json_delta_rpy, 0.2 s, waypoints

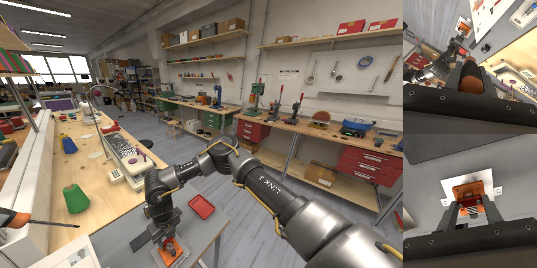R 484 -23 71, 0 0 -100, 39 -92 0, 47. L 428 262 432, 20 -55 -81, 75 62 -23, 31. Base. Camera 135 -34 672, 85 -33 -40, -36 -93 0

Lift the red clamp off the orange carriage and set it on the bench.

{"right": {"position": {"x": 1.0, "y": -8.7, "z": 11.9}, "grip": 0.34}, "left": {"position": {"x": 0.7, "y": 0.4, "z": -0.2}, "rotation": {"roll": -0.1, "pitch": 0.0, "yaw": 0.0}, "grip": 0.00}, "base": {"forward": -0.2, "left": 0.0, "turn_left": 0.0}}
